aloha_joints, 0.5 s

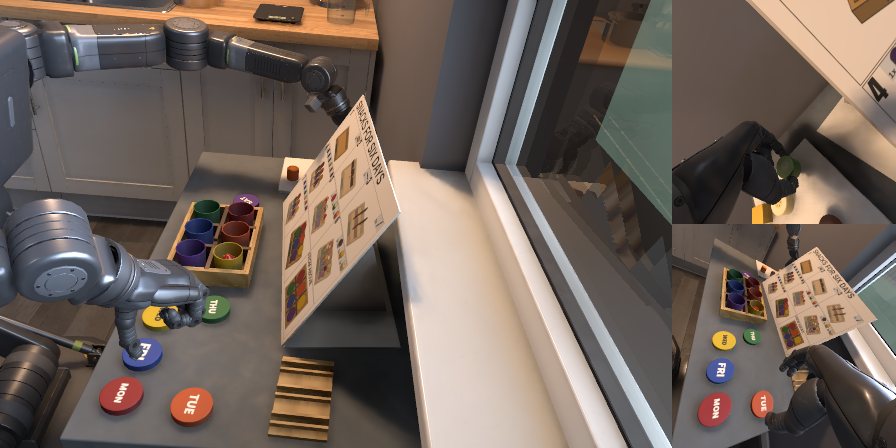R joints 129 85 -112 111 112 -62 -28, 442 -346 141, 0 0 -100, 64 77 0, 62, tips 15 8 124, 24 85 126, 6 85 126, -10 40 66, -21 39 59. L joints 99 32 -96 49 94 -47 -2, 739 262 59, 0 0 -100, -95 31 0, 17, tips 15 -24 125, 15 -67 126, 7 -44 67, -10 -42 59, -22 -41 54. Torso joints 180. Base. Camera 597 -821 641, 8 82 -56, 100 -5 8
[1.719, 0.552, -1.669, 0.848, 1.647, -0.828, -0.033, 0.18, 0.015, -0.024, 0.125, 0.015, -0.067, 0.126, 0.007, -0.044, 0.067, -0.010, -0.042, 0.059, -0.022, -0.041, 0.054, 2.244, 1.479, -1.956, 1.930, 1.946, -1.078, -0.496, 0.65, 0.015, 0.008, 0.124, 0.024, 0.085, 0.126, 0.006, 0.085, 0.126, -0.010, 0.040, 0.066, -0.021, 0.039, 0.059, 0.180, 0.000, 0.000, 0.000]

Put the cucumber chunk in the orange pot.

[1.871, 0.881, -1.804, 1.548, 1.391, -0.841, 0.449, 0.02, 0.016, -0.029, 0.124, 0.016, -0.061, 0.124, 0.007, -0.044, 0.067, -0.010, -0.042, 0.058, -0.021, -0.041, 0.054, 2.241, 1.476, -1.959, 1.927, 1.946, -1.074, -0.498, 0.65, 0.015, 0.007, 0.124, 0.024, 0.085, 0.126, 0.006, 0.085, 0.126, -0.010, 0.040, 0.066, -0.022, 0.039, 0.059, 0.180, 0.000, 0.000, 0.000]
